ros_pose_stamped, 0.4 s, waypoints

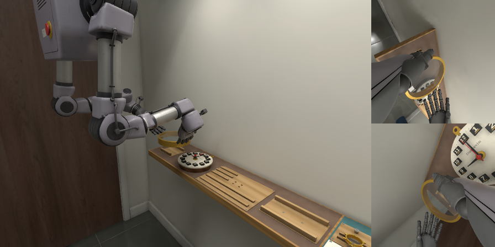R 407 -81 191, 27 95 16, 37 5 -93, 30, tips 55 104 75, 30 143 97, 5 154 101, -20 145 97, -44 122 85. L 407 91 190, 28 -95 15, -37 4 93, 30, tips 56 -104 75, 30 -143 96, 5 -154 101, -20 -145 98, -44 -123 85. Base. Camera -245 -807 466, 66 70 -28, 73 -68 0
right_pose: {position: {x: 0.4067, y: -0.0814, z: 0.1906}, orientation: {x: -0.649, y: -0.022, z: -0.237, w: 0.723}}
right_gripper: {position: 0.0297}
right_thumb: {thumb_x: 0.0551, thumb_y: 0.1039, thumb_z: 0.0746}
right_index: {index_x: 0.0303, index_y: 0.1430, index_z: 0.0971}
right_middle: {middle_x: 0.0050, middle_y: 0.1541, middle_z: 0.1014}
right_ring: {ring_x: -0.0201, ring_y: 0.1447, ring_z: 0.0972}
right_little: {little_x: -0.0443, little_y: 0.1222, little_z: 0.0849}
left_pose: {position: {x: 0.4065, y: 0.0907, z: 0.1896}, orientation: {x: 0.650, y: -0.021, z: 0.239, w: 0.721}}
left_gripper: {position: 0.0295}
left_thumb: {thumb_x: 0.0556, thumb_y: -0.1038, thumb_z: 0.0746}
left_index: {index_x: 0.0303, index_y: -0.1429, index_z: 0.0964}
left_middle: {middle_x: 0.0050, middle_y: -0.1537, middle_z: 0.1015}
left_ring: {ring_x: -0.0201, ring_y: -0.1447, ring_z: 0.0979}
left_little: {little_x: -0.0444, little_y: -0.1225, little_z: 0.0851}
base: {forward: 0.0000, left: 0.0000, turn_left: 0.000}

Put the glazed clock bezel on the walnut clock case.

right_pose: {position: {x: 0.4063, y: -0.0808, z: 0.1924}, orientation: {x: -0.638, y: -0.021, z: -0.235, w: 0.733}}
right_gripper: {position: 0.0267}
right_thumb: {thumb_x: 0.0549, thumb_y: 0.1041, thumb_z: 0.0743}
right_index: {index_x: 0.0304, index_y: 0.1432, index_z: 0.0969}
right_middle: {middle_x: 0.0050, middle_y: 0.1478, middle_z: 0.1077}
right_ring: {ring_x: -0.0201, ring_y: 0.1405, ring_z: 0.1015}
right_little: {little_x: -0.0445, little_y: 0.1223, little_z: 0.0848}
left_pose: {position: {x: 0.4066, y: 0.0838, z: 0.1915}, orientation: {x: 0.638, y: -0.019, z: 0.236, w: 0.732}}
left_gripper: {position: 0.0267}
left_thumb: {thumb_x: 0.0554, thumb_y: -0.1039, thumb_z: 0.0746}
left_index: {index_x: 0.0300, index_y: -0.1428, index_z: 0.0966}
left_middle: {middle_x: 0.0050, middle_y: -0.1477, middle_z: 0.1074}
left_ring: {ring_x: -0.0201, ring_y: -0.1406, ring_z: 0.1007}
left_little: {little_x: -0.0442, little_y: -0.1228, little_z: 0.0853}
base: {forward: -0.0123, left: -0.0955, turn_left: -0.059}
